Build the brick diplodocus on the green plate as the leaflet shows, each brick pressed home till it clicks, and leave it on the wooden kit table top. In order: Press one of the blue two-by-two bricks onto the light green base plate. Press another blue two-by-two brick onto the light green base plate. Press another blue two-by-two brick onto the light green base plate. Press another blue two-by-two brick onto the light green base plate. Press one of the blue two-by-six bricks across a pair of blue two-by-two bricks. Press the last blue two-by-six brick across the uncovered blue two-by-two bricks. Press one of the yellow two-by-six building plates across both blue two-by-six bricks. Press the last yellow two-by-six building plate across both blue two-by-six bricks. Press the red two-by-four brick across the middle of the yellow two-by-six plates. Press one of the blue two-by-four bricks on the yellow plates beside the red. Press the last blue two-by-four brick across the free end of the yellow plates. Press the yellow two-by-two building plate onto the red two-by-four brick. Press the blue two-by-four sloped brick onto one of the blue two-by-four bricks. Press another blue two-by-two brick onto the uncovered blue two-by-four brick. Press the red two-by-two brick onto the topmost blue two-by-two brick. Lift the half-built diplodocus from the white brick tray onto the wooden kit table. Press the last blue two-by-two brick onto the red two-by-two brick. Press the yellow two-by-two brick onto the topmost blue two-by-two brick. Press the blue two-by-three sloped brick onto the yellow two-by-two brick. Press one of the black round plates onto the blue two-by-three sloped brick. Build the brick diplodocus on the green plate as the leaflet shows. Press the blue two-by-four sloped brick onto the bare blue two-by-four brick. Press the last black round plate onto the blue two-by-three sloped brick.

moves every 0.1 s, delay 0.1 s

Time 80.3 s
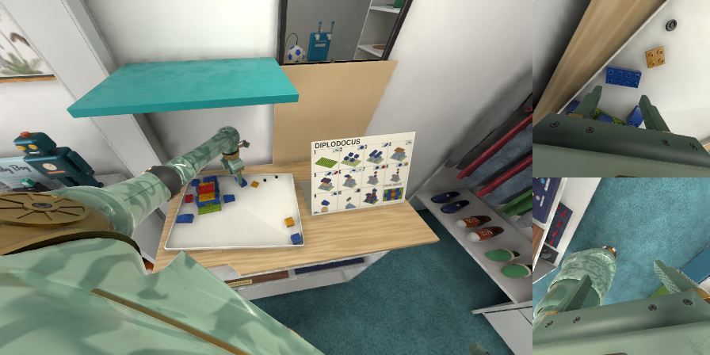C547 R598664232501600501586500448110e542614184 L467651389500600499560499420066e439583324 E531547

L503504502501498500500
hold
hold
L500502501
L500503502500501500500
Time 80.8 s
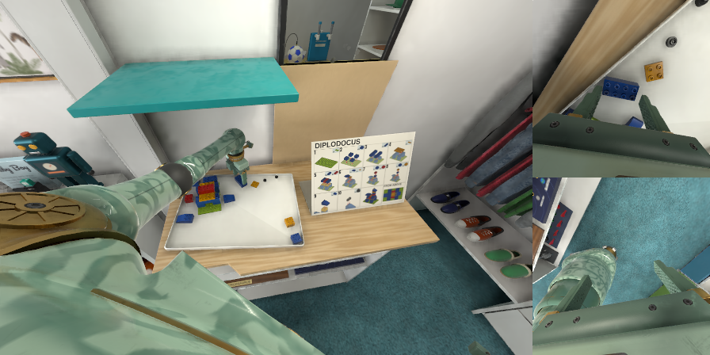C547 R598664232501600501586500448110e543614184 L469653390500600500563500422066e441583325 E531547

L500505502
L500505501
L500504500
L500502500
hold
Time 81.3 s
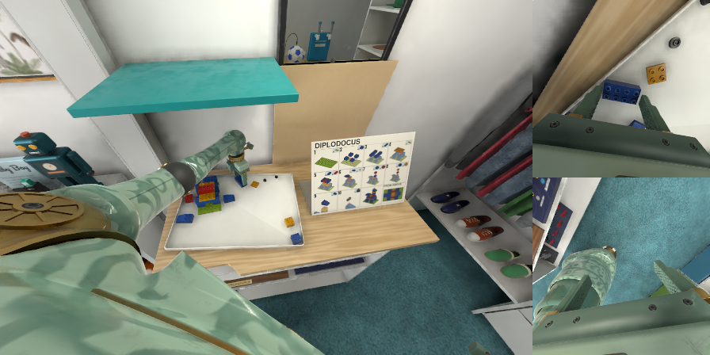C547 R598664232501600501586500448110e543614184 L469655391500600500562500422066e443583325 E531547

hold
L500500500500500500460
L500500500500500500460
L500500500500500500460
L500500499500500500490
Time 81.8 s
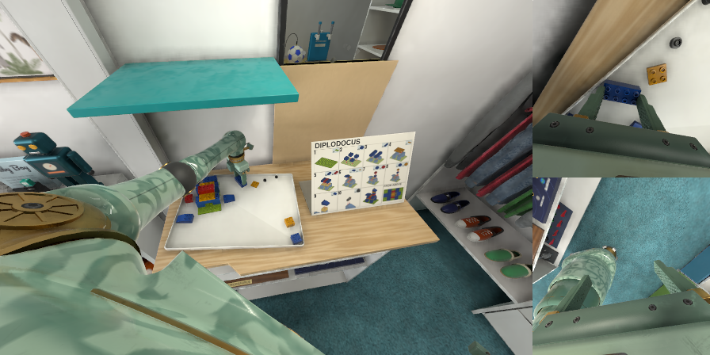C547 R598664232501600501586500448110e543614184 L469656391500600500562500422056e444583326 E531547

L499498499500499500490
L497489499500498500490
L494478498500495500500
L488474495500490500500
L483475493500485500500
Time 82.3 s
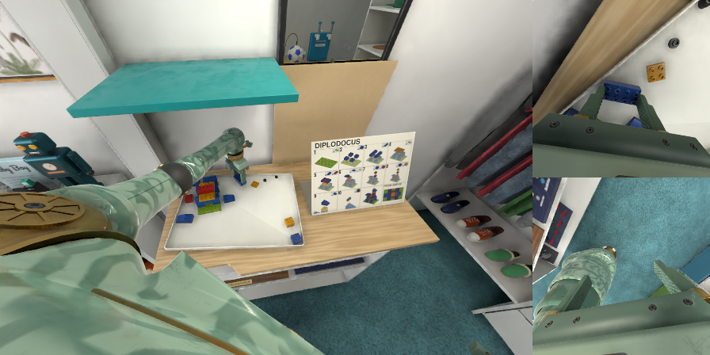C547 R598664232501600501586500448110e542614184 L467650390500600500566500425056e437583324 E531547

L481479492500483500500
L480483492499482500500
L480487492499481500500
L480489492499481499500
L481491491499482499500
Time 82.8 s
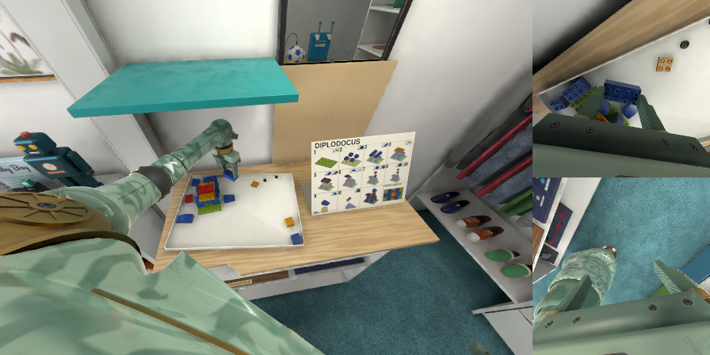C547 R598664232501600501586500448110e543614184 L458641387500600501585501447056e427583322 E531547

L480491491500482500500e481500492
L480492492500482500500
L481493492500482500500
L481494492499482500500
L480495492499482500500
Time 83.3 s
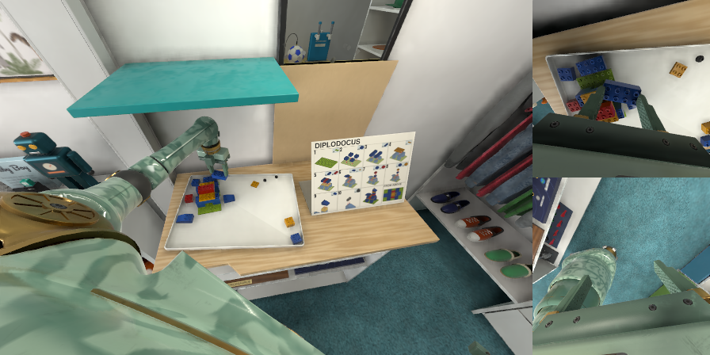C547 R598664232501600501586500448110e543614184 L448637382500600501597500477056e416582317 E531547

L480496492500482500500
L481497492500482500500
L481500492499483500500
L482504493499484500500
L487510494500488500500
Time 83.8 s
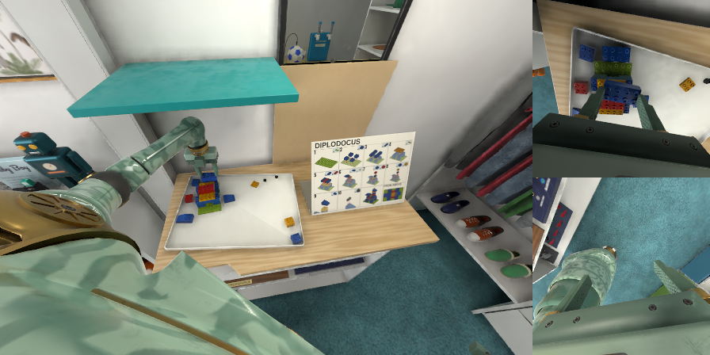C547 R598664232501600501586500448110e543614184 L437636378500600500599500512056e405579312 E531547

L491513496500492500500
L496511498500496500500
L499507499
L500504500
L500502500
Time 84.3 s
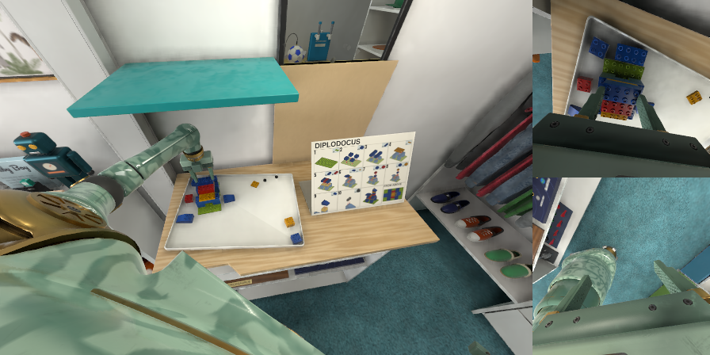C547 R598664232501600501586500448110e543614184 L434641376500600500597500523056e405580311 E531547

hold
hold
L500500498
L501501496
hold
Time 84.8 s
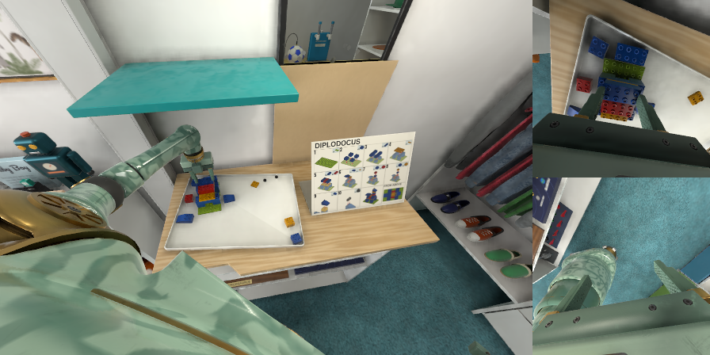C547 R598664232501600501586500448110e543614184 L434641376500600500597500523056e405580310 E531547

L500501499
L500502500
L500504500
L500506499
L500509499
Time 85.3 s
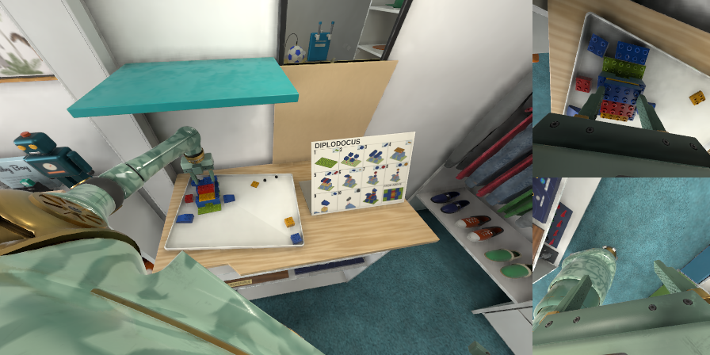C547 R598665232501600501586500448110e542614184 L434642376500600500597500523056e405581310 E531547

L500512499
L500515499
L500514499
hold
hold
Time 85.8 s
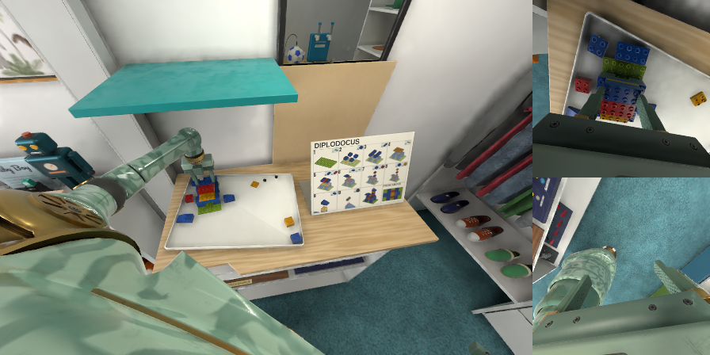C547 R597665232500600501586500448110e542614185 L434643376500600501597500523056e405581311 E531547

L500506499
L500499499499500500510
L500498499499500500509
hold
hold
L500498501
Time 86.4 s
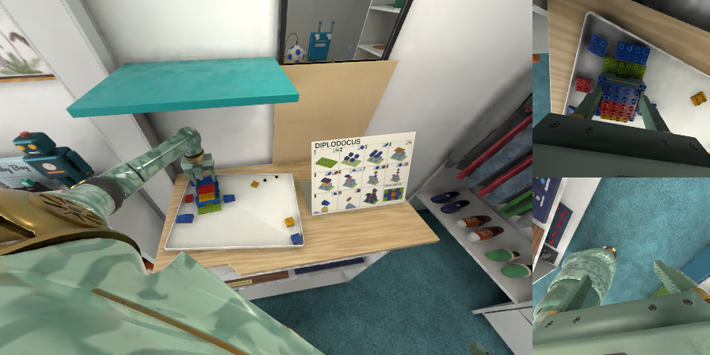C547 R598664232501600501586500448110e543614184 L434642375499600500597500523065e405581310 E531547

L499493506
L498489513
L496494525
L496505533500500500506
L498520530
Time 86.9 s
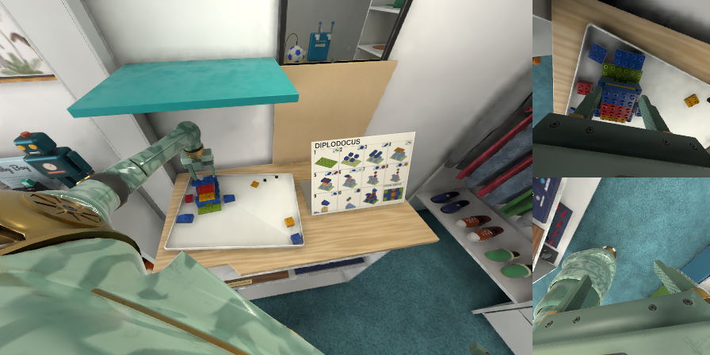C547 R598664232501600501586500448110e543614184 L433640383500600500597500523065e412580317 E531547

L499530521
L499530510
L499522504
L499512501
hold
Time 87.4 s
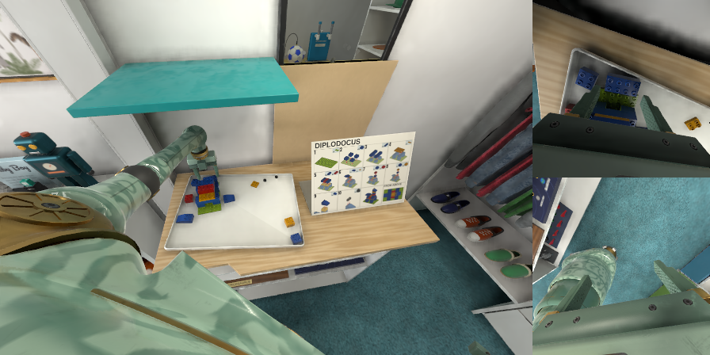C547 R598664232501600501586500448110e543614184 L432652391500600500597500523071e423582321 E531547

hold
hold
L500503499
L501506499
L501509499
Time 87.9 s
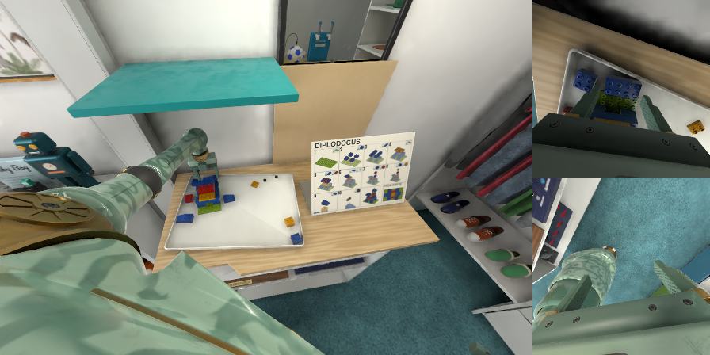C547 R598664232501600501586500448110e543614184 L432653391499600500597501523071e423582321 E531547

L500509500
L500507500
L501505500
hold
hold
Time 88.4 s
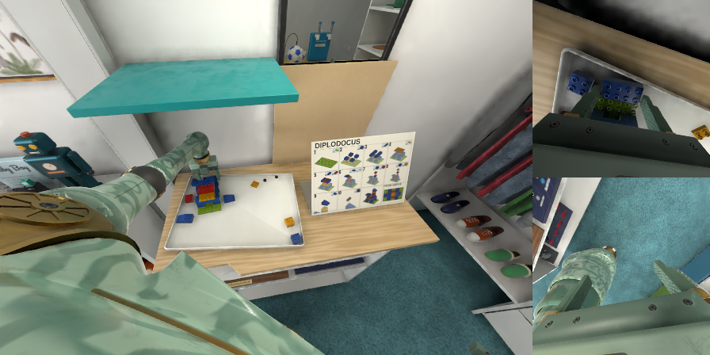C547 R598664232501600501586500448110e543614184 L433657390499600500597501523071e425582321 E531547

hold
L499500500500500500460
L499500500500500500460
L500499500500500500460
L500499500500500500490
L500494499500500500490
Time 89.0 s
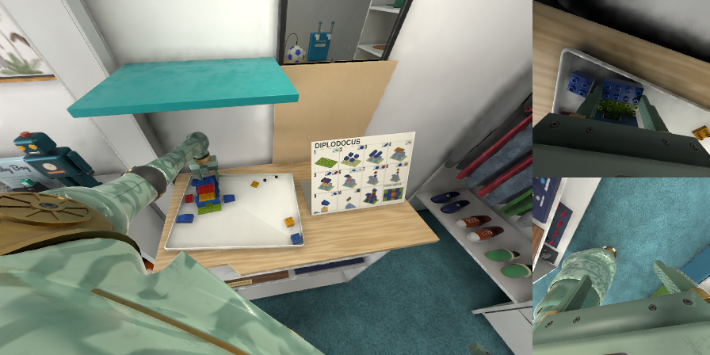C547 R598664232501600501586500448110e543614184 L432657391499600500597501523062e425582322 E531547

L500483499500500500490
L500471496
L501460491
L502455484500500499500
L503456477
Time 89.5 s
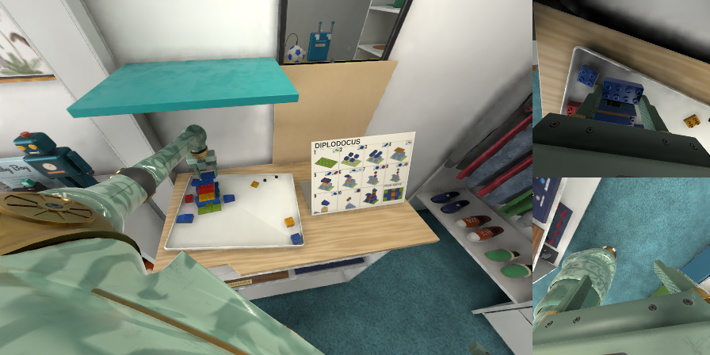C547 R598664232501600501586500448110e543614184 L433647389499600500597501523062e418581319 E531547

L505462469
L507469461499500500500
L508479454e465485479
L508490451e468486478
L508507456
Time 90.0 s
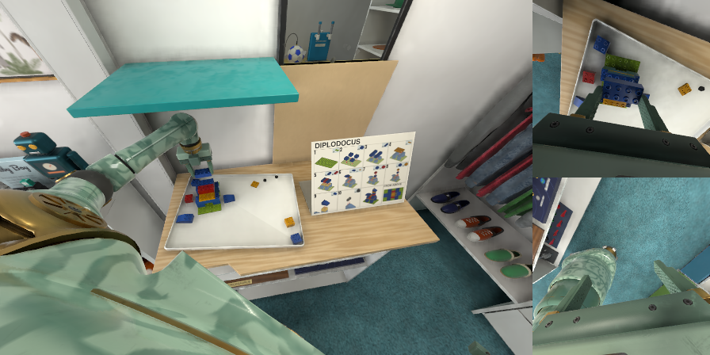C547 R598664232501600501586500448110e543614184 L436628370499600502597500523062e396574307 E531547

L506525467
L504532480
L502529490
L501520496
L500512499
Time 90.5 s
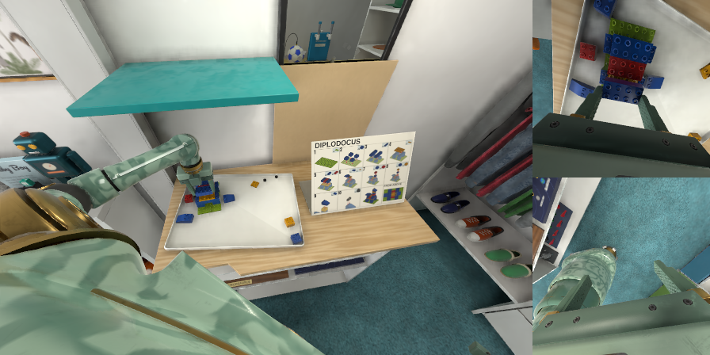C547 R598664232501600501586500448110e543614184 L439640357500600500597500523062e394578301 E531547

L499506500
L500503500
hold
L500500500500499500500
hold
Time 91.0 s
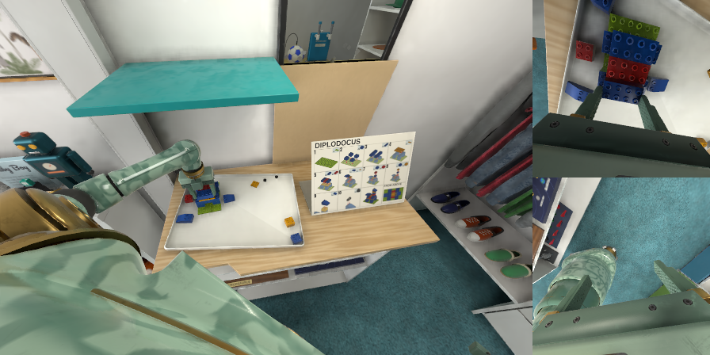C547 R598664232501600501586500448110e543614184 L439643357500600500597500523062e395579300 E531547

hold
L500500501
L500501502500501500500
L500502502
L500502501
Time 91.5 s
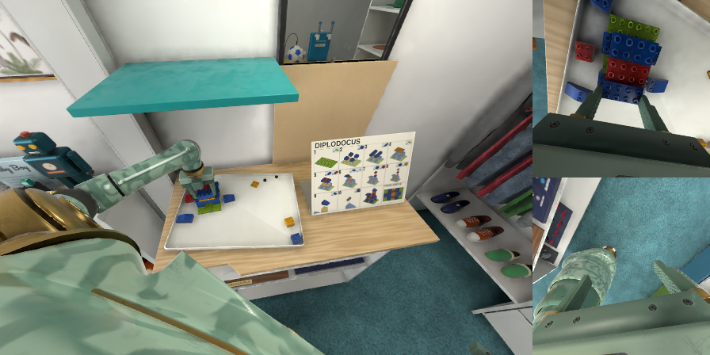C547 R598664232501600501586500448110e543614184 L438643358500600500597500523062e395579301 E531547

L500502500
L500504500
L500506499e504507497
L500509499
L500512499
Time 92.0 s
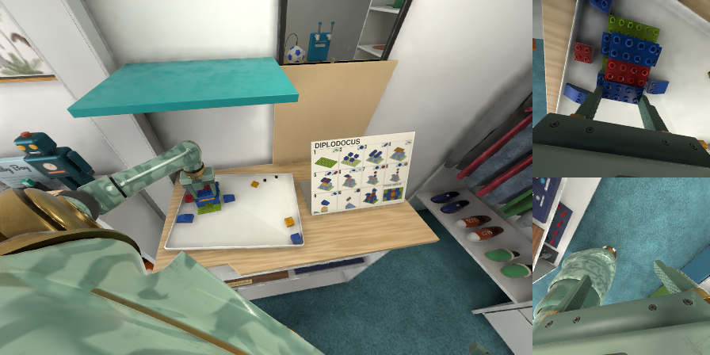C547 R598665232500600501586500448110e542614185 L438644359500600501597500523062e396581301 E531547

L500514499
L500513499
hold
hold
L500506499
L500499499499500500510
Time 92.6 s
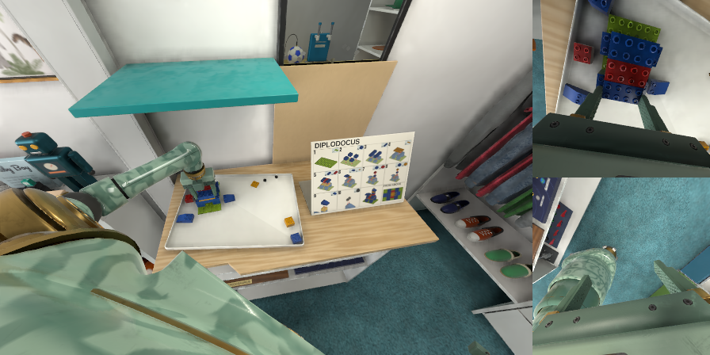C547 R598665232500600501586500448110e542614185 L438645359500600501597500523062e396582301 E531547

L500498499499500500509
L501495500
L502487500
L506479503500502500500
L518479511500507500500
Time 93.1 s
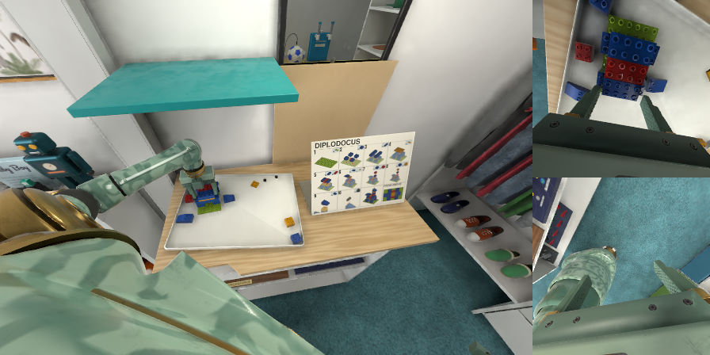C547 R598664232501600501586500448110e543614184 L440640359500600500598500522071e396579302 E531547

L531485518500513500500
L540498523500516500500e539519523
L543509525500517500463e547524521
L543516525500517500500e551521519
L543518526501517500500
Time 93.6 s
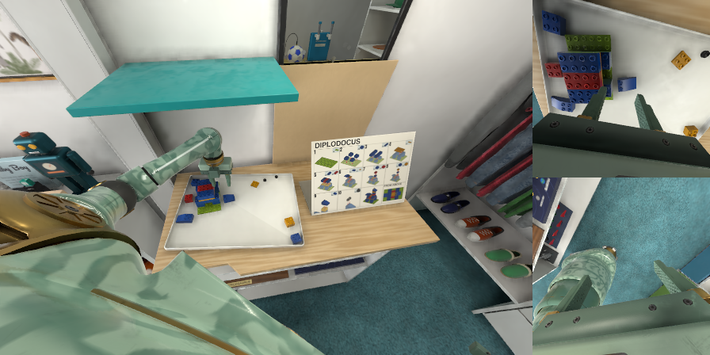C547 R598664232501600501586500448110e543614184 L459640370499600499600500495034e415586313 E531547

L543518525501517499500
L543518524501517499500
L542518524501517500500
L539518522501516500500
L530515517501512500500
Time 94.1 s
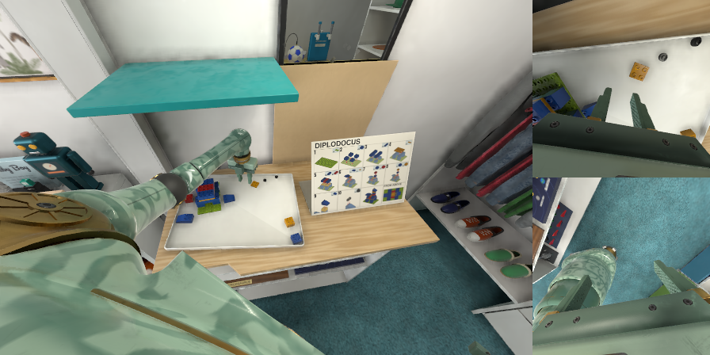C547 R598664232501600501586500448110e542614184 L480649383500600499594500465034e443587322 E531547

L520512512501508500500
L510507506501504500500
hold
hold
hold
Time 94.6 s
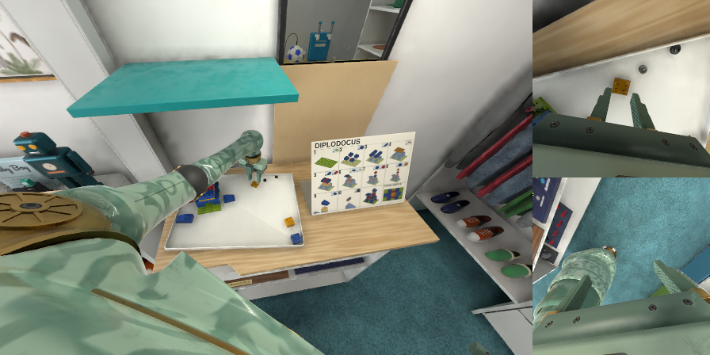C547 R598664232501600501586500448110e543614184 L486652386500600500591500458034e451584325 E531547

hold
hold
L500504501
L500509502
L501512502
L500511501
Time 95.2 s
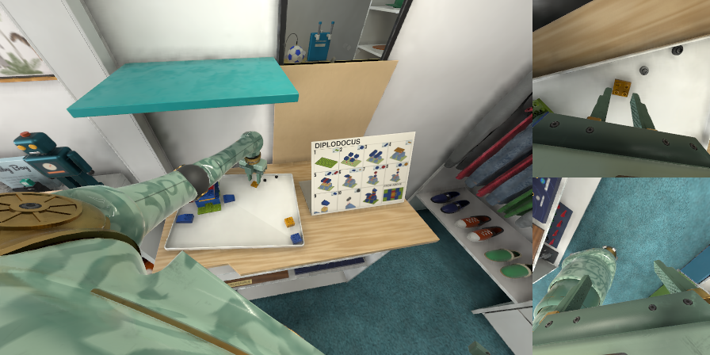C547 R598664232501600501586500448110e543614184 L486655387500600500591500458034e453584325 E531547

L500509500
L500507500
hold
hold
hold
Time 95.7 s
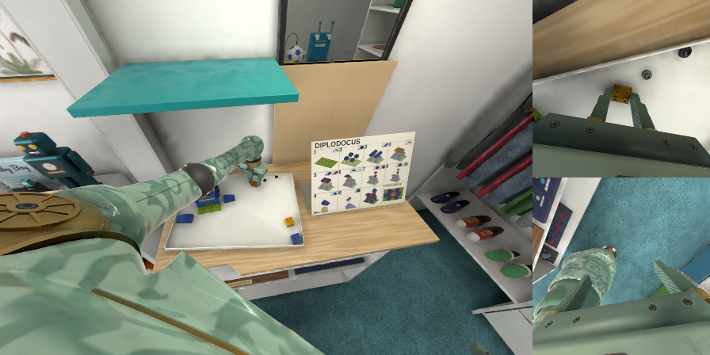C547 R598664232501600501586500448110e543614184 L486659387500600500591500458034e455583325 E531547

L499500499500500500466
hold
hold
hold
L496495498500498500500
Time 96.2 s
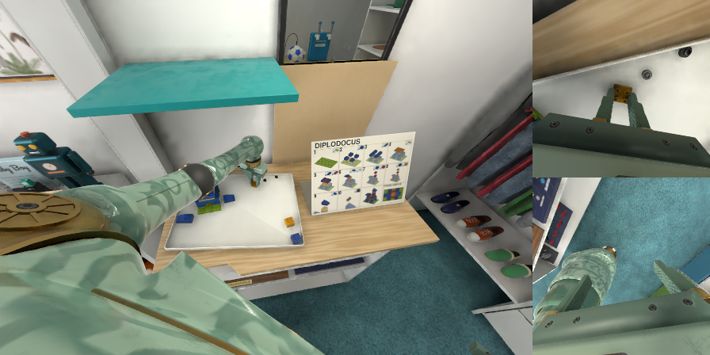C547 R598664232501600501586500448110e543614184 L486659387500600500591500458024e455584325 E531547

L488486496500495500500
L475478491500491500500
L462473486500486500500
L453473482499483500500
L450474481499482500500
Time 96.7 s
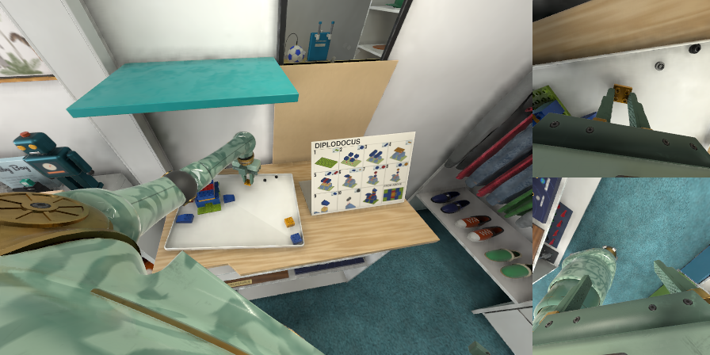C547 R598664232500600501586500448110e542614184 L477651384500600501595501470024e440588321 E531547

L449476480499481500500
L448477480499480500500
L448480480499480500500
L448483480499481500500
L455490482499483500500
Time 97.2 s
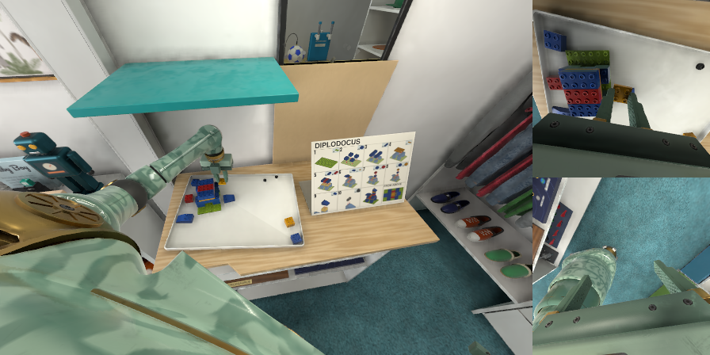C547 R598664232501600501586500448110e543614184 L448638372500600501600500507024e407583310 E531547

L467500487499487499500
L481506493499493500500
L492507497500497500500
L498505500
L500503500
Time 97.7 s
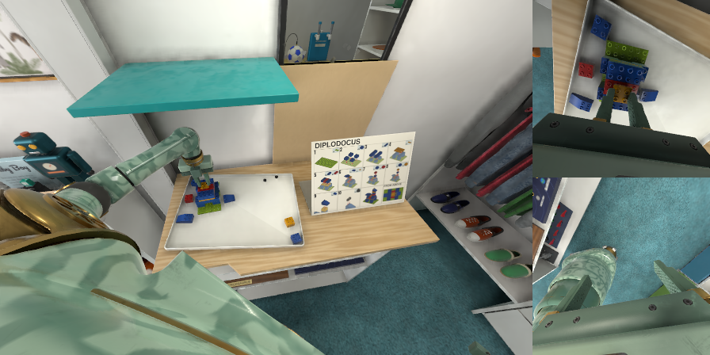C547 R598664232501600501586500448110e543614184 L436639368500600500597500523024e399580305 E531547

L500501500
hold
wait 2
L500501500
L500502500
L500503500
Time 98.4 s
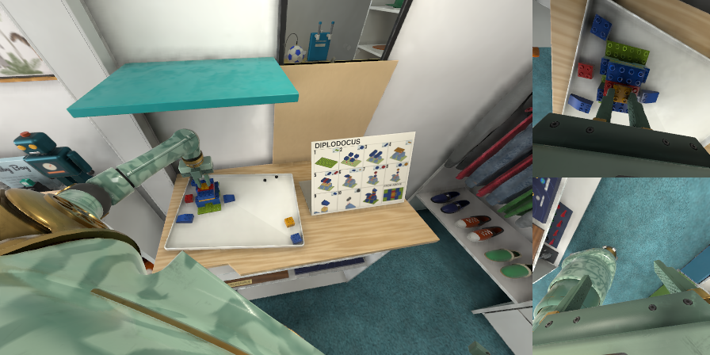C547 R598664232501600501586500448110e543614184 L436640368500600500597500523024e400580305 E531547

L500504499
L500507499
L500510499
L500510499
hold
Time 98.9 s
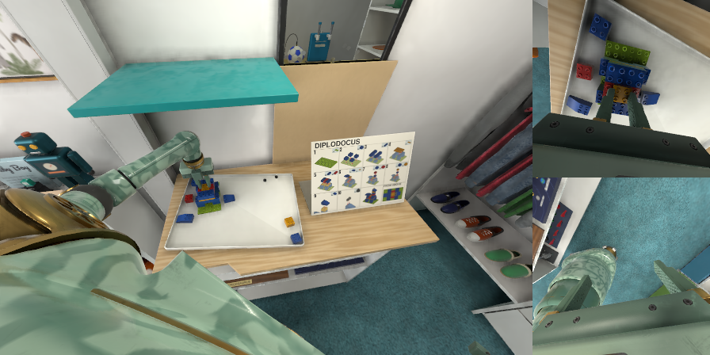C547 R598665232500600501586500448110e542614185 L436641368500600501597500523024e400582306 E531547

hold
L500503499
L500500499500500500510
L500499499
hold
hold
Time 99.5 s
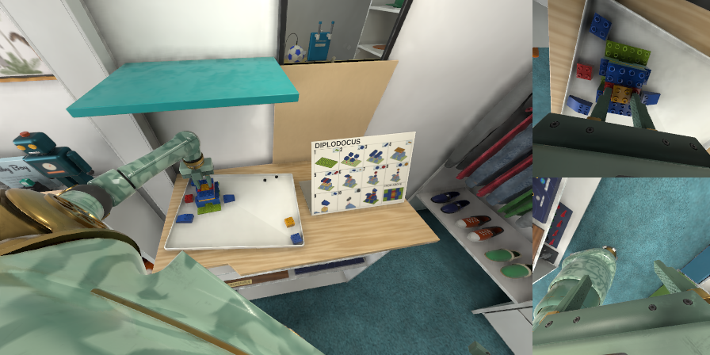C547 R598664232501600501586500448110e543614184 L436641367500600500597500523034e400581305 E531547

L499497499
L497491495500501500500
L493484488500502500500
L486488474500506500500e474483483
L479497462500509500500e468483471
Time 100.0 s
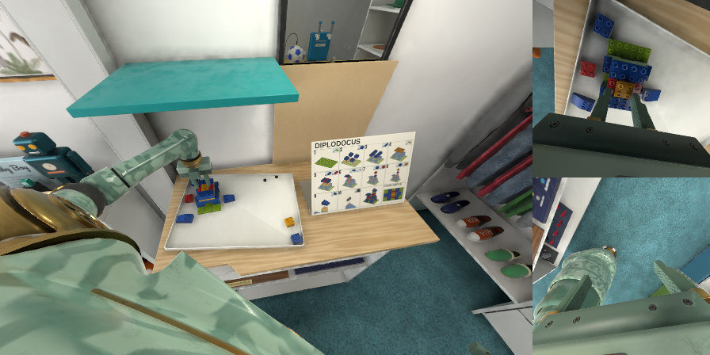C547 R598664232501600501586500448110e543614184 L434637364500600501598500521034e393576302 E531547

L476507455500510500500e470489463
L476515456499510500500e478498460
L479525462499509500500
L483531470500507501500
L490531481500504501500
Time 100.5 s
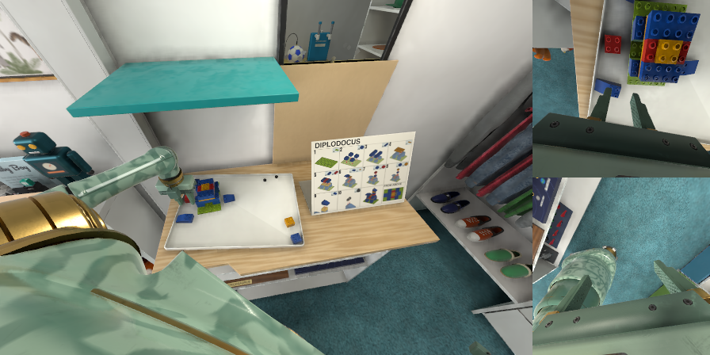C547 R598664232501600501586500448110e543614184 L423644343501600500600499503034e384577282 E531547

L495524491
L499514497
L500505499
L500500500
hold
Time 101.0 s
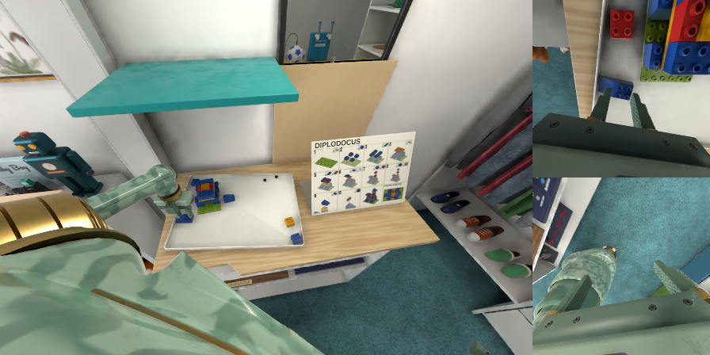C547 R598664232501600501586500448110e543614184 L421652339500600500600500501034e385580279 E531547

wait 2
L502500501500501500500
L503501501
L503503501
L501504500
L500504500
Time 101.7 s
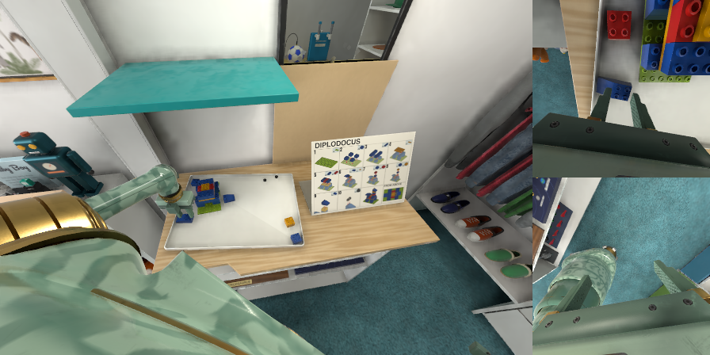C547 R598664232501600501586500448110e543614184 L422653340500600500600500500034e386581280 E531547

L500504499
L500503499
L500502500
hold
hold
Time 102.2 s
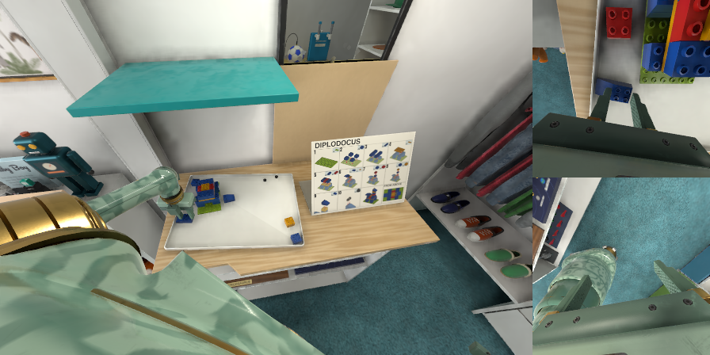C547 R598664232501600501586500448110e543614184 L422655340500600500600500500034e386582280 E531547

L500500499500500500466
hold
hold
hold
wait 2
L501488501500501500500
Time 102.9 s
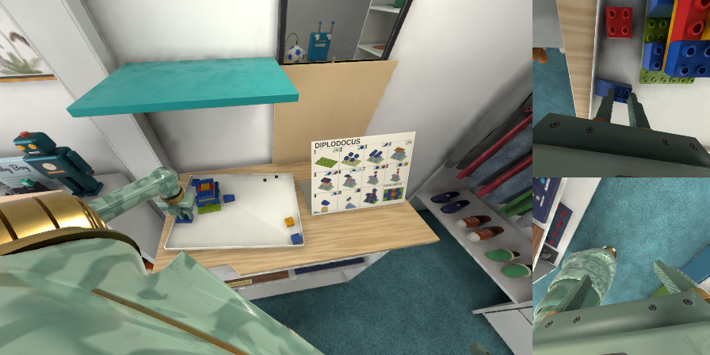C547 R598664232501600501586500448110e543614184 L422655340500600500600500500024e386582280 E531547

L501474503500503500500e494488505
L502462509500509500500
L505457515500516500500
L508461522500524500500
L509470527500529500500
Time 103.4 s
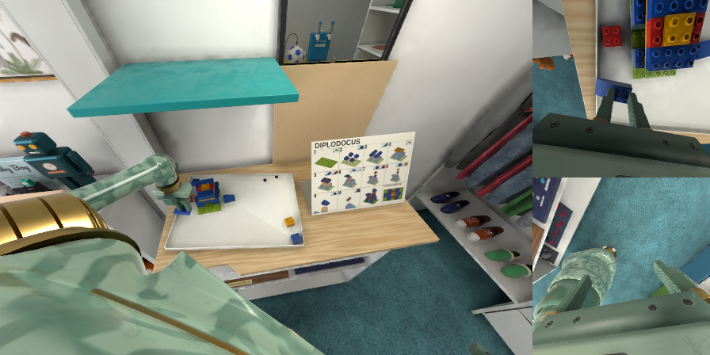C547 R598664232501600501586500448110e543614184 L424639345500600501599500483024e383572287 E531547

L510481529500530500500e508490529
L510488529500530500500e512498526
L510493528500530500500e515505523
L510495529501531500500e518509521
L510498529501531500500e521513520
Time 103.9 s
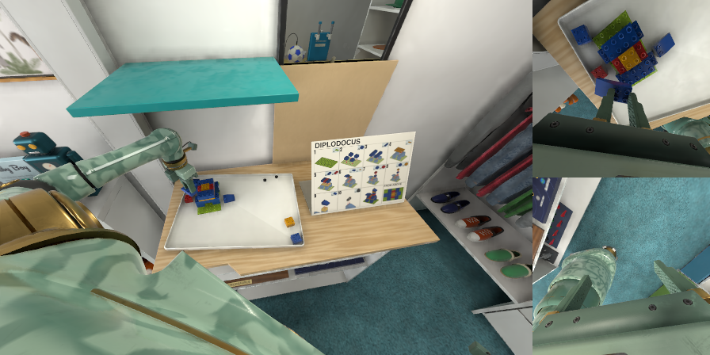C547 R598664232501600501586500448110e543614184 L428631359500600500576500435024e389571301 E531547

L510499529501531500500e523515519
L510501527501530500500e525516518
L510502525501528500500e525514516
L507506520501522500500
L505510514501515500500
